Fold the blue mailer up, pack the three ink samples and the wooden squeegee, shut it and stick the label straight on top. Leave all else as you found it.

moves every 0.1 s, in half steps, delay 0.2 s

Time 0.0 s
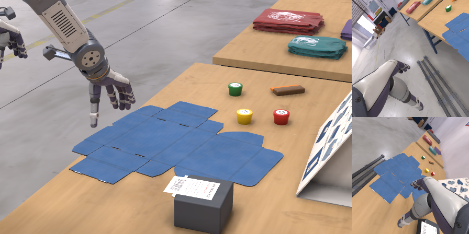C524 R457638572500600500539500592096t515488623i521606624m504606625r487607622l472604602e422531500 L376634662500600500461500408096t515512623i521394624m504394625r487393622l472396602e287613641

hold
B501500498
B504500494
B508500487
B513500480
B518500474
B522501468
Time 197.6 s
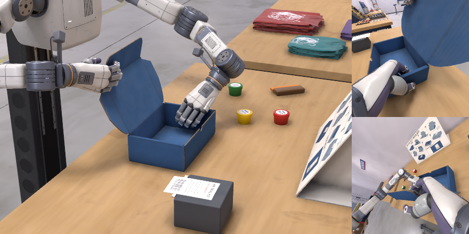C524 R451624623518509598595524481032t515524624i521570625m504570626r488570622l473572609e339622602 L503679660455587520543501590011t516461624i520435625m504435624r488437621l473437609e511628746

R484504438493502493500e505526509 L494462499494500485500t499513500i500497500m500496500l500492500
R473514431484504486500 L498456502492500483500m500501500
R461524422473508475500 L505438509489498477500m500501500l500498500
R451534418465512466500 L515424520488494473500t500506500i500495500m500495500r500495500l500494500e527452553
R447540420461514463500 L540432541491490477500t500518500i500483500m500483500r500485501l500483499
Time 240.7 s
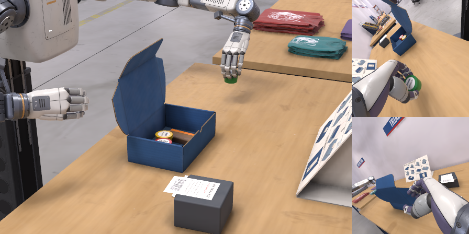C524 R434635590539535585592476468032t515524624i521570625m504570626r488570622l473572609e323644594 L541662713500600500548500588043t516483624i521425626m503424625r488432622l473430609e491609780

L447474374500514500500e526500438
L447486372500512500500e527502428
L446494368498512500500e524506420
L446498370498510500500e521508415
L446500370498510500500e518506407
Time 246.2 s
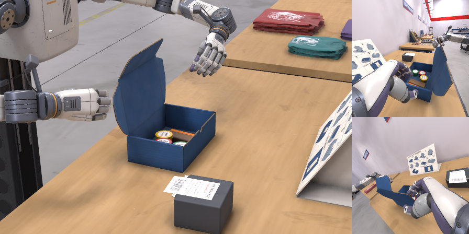C524 R451634588514536592599493488032t515524624i521570625m504570626r488570622l473572609e343632569 L512644676442570458469529590040t515481624i521426625m504426625r488425622l473423609e487616785

R532496496e550494481 L443476540494446545500
Re520500495 L441476540494446547500
R500500500500500500500 L441478538494448547500
L446480533493452541500
L461486523494464531500
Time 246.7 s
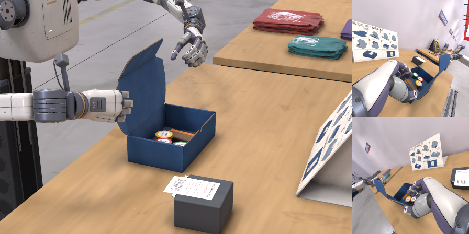C524 R458634586504535593600500495032t515524624i521570625m504570626r488570622l473572609e354629564 L497637685447542426421509561040t515481624i521426625m504426625r488425622l473423609e470607807

L476490515497478521500
L489496508499490510500
hold
hold
R500502502 L499500496r500502500
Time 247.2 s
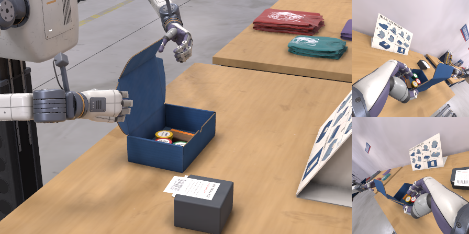C524 R458634586504535593600500495032t515524624i521570625m504570626r488570622l473572609e354629564 L493635688454534418413500549040t515481624i521426625m504426625r488425622l473423609e463601813

R500506518 L494506485t500496500i500504500m500504500r500504500l499504500
R503514536 L486512470
R503520552 L478518455t500500501i500499500m500499500l500503500
R504522558500498500500 L475520449t500495500i500502500m500501500r500501500
R503518550 L478518455t500498500i500501500
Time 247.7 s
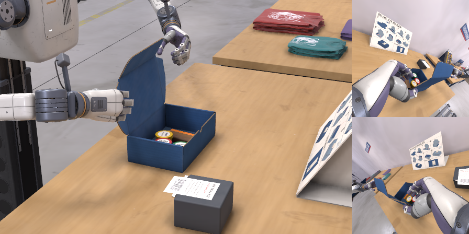C524 R459636592504535593600500495032t515524624i521570625m504570626r488570622l473572609e353630565 L490637682454534418413500549034t515478624i521429625m504429625r488429622l472427609e467603810

R503514536500500500500 L484514470t500493499i500504500
R501508520 L490508485t499500500i500499500m500499500
Lt500501500i500499500m500501500
Li500499500
Rt500505500i500495500m500494500r500495500l499495500 Lt500496500i500504500m500504500r500505500l500504500
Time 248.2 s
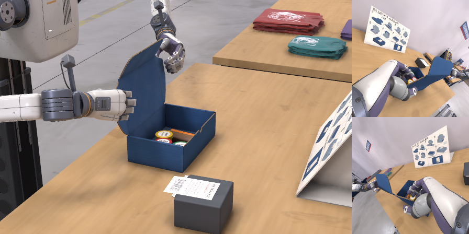C524 R459639600504535593600500496032t515524624i521570625m504570626r488570622l473572609e352632566 L487640675454534418413500549030t515475624i521430625m504429625r488429622l473427609e475600804

Lt500496500m500504500
Ri500495500m500494500r500495500l500495500 Lt500496500i500504500m500504500r500505500l500505500
Rt500504500i500495500m500494500r500495500l500495500 Lt500497500i500504500m500504500r500505500l500505500
Rt500504500i500495500m500494500r500495500l500495500 Lt500497500i500504500m500504500r500505500l500505500
Ri500494500m500494500r500495500l500495500 Lt500497500i500504500m500504500r500506500l500506500
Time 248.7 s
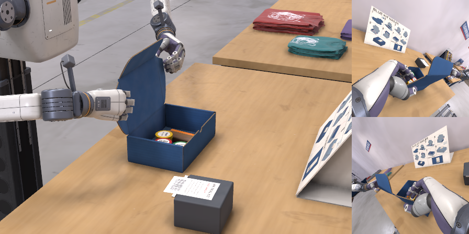C524 R459639600504535593600500496020t515529624i521564626m504563626r488564622l473566609e352632566 L487640676454534418413500549021t515471624i521435625m504435625r488436622l473433610e475600804

Rt500504500i500494500m500494500r500495500l500495500 Lt500497500i500505500m500504500r500506500l500506500
Rt500504500i500494500m500494500r500495500l500495500 Lt500497500i500505500m500504500r500506500l500506500
Rt500504500i500494499m500494499r500495500l500495500 Lt500496500i500505500m500504500r500506500l500506500
Rt500504500i500494500m500495499r500495500l500495500 Li500505500m500504500r500506500l500506500
Rt500504500m500499499r500495500l500495500 Lt499496500i500505500m500504500l500505500
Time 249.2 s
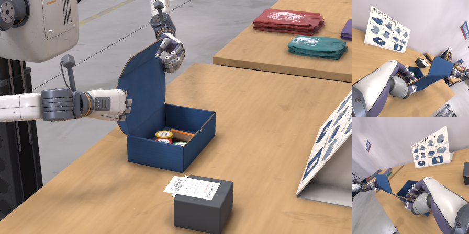C524 R459639600504535593600500496004t515535624i521554625m504554626r488555622l472557609e352632566 L487640676454534418413500549008t516466624i521443625m504442625r488446622l473443610e475600804

Rt500504499i499499499m501498499r500493500l500494500 Lt499496500i500505500m500504500r500501499
Rt501512496i499496497m501496498r500498499 Lt500501500i500505500m500505500
Rt502520492i499493496m501494497r501496498 Lm500505500
Rt502521491i500492496r501495498 Lt501494498i500503498m500500499l500503500
Rt502521492m500493498r501496498 Lt501483495i499506497m500500499r500501500
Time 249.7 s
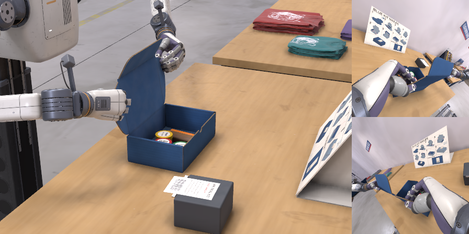C524 R459639600504535593600500496000t515537624i521551624m504552625r487553622l472551609e352632566 L487640676454535418413500549003t515466625i521448626m504447626r488447621l473447610e475600804

Ri499492497l501499500 Lt502476492i499509496m500502498r500502499
Rr501496498 Lt502479492i499512495m500505497
Rm500494497 L500500500i499513494m500506497r501504498
R502500502500494500500r500497499l500499499 L507500495500510500500
R506500501500486500500 L515500492500518500500
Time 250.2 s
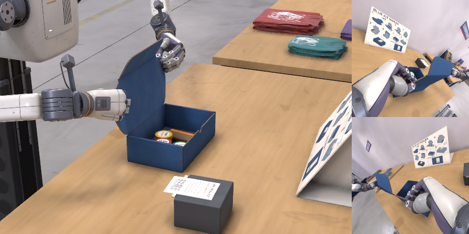C524 R459639600504535593600500496000t515537624i520550624m504552626r488552622l473550609e352632566 L487640676454535418413500549000t515461624i522447626m504446625r487447621l473450610e475600804

R510500503498482500500 L523500491500524502500r500502499
R512500502498478502500 L520500487500528500500
R512500502498476502500 L518500485500534500500
R514500502500474500500 L516498484502536500500
R514500502500472500500 L514498484502536500500
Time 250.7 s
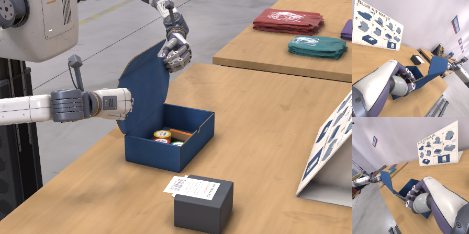C524 R461639600489536593599500511000t515537624i520550624m503551625r487551622l473549608e362635565 L490639674438535430425500566000t516461624i521448625m504447624r488448621l473450610e475613801

R515500504498472500500 L512498482502536498500
R515500504498472500500 L510498481500536498500
R513500504498474500500 L508498481500536498500t500481492m500504498
R515500506498474500500 L508498481500536498500
R517500510498474498500 L508498481502538498500
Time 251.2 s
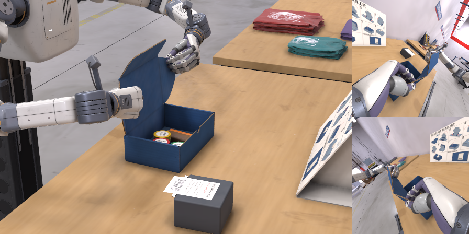C524 R464639600467538587593500536000t515537624i520550624m503551625r487551621l473549608e378638566 L493639671419537454451500587000t515461624i521448625m504447624r488448620l473450610e483619789

R520498512496474499500 L507498477502538498500e539502430
R520498515494474497500 L506496471501536494500
R523498519494474497500 L505496463501536492500
R523498519494474497500 L503496459503536490500
R525500519494476499500 L502498457503532492500
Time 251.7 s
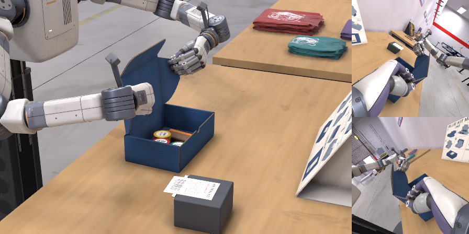C524 R467638602451541577584500554000t515537624i520550624m503551625r487551622l473550609e393637568 L495639667411540478477500597000t515462624i521449625m504448624r487448621l473450610e492620772

R532506516496484503500 L509504459506520499500i499509496m501502499l501502499
R542512513499494510500i500494498m501496498r501496498 L519510457509510505500t502479492i499508497
R551518507500500514500t503521491i500495498 L528518456511502507500l502505498
R555524503498504514500r501494497l502498499 L532524453513496506500i499506498m500501500
R550526497495510511500m500494497r501491496l501500500 L533528459513490504500r501505498
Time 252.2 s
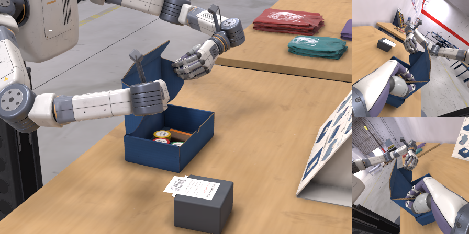C524 R477640605440539569577505564000t514537624i520549624m504552626r487556624l472550609e409634573 L501640658408540495493495600000t514463624i521451624m505447624r487444622l472449610e497619753

R542526496495512507500t504521492 L528526470510490501500m500504498r502509496l500501500
R526518501i500496498r502488494 L516518482506492499500r502512495
R513510504496504501500i500497498r502487494 L505510489t503479492
Ri500498499 Lr501513494
Rm501494497
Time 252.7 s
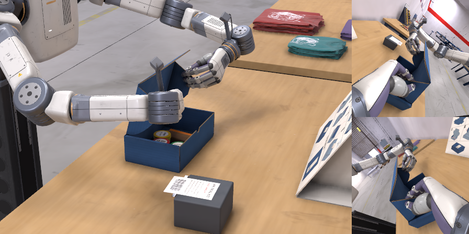C524 R483643603441537571579510560000t514535624i521548624m503552626r486558624l473550609e416632576 L506643654407537493488489599000t514463624i520451625m504446626r487441624l473451609e498620745

R505504507t506522492r503486493
R511510505496506501500 L500510488502496498500e504492497
R518520502497510504500 L510518483504496497500
R528532496490516503500i500498499 L521532477509492495500i500505498r502514494
R535546493482520500500i500499500 L529546472513486488500t504478492m500504498
R537552491476520499500m501495497 L533552471515484480500t507477492i500503498
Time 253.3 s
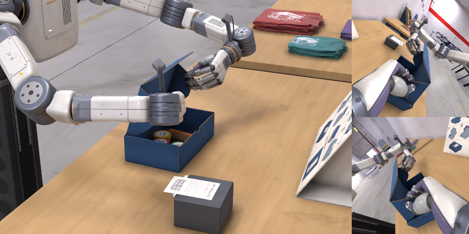C524 R487647602444538574582514555001t513534624i521548623m504552626r487558625l473550609e417632576 L509647652408537492486486598000t512465624i520452624m504446625r487441624l472451609e498619742

R533556492469518498500t508524491i499494497r502486493e497494492 L531556478519484475500i500502499m500503498r502515493
R527548490472512500500r502489495 L524548483517488478500
R519540491478508501500m500490494r502491495 L519540489516492484500m500506496r502512494
R514526496488504502500t508523492i500495498m500489494r501496498 L511526490511496489500t505477492m500508496r502510495
R510514501m500487493 L505514493t505478492m500510495
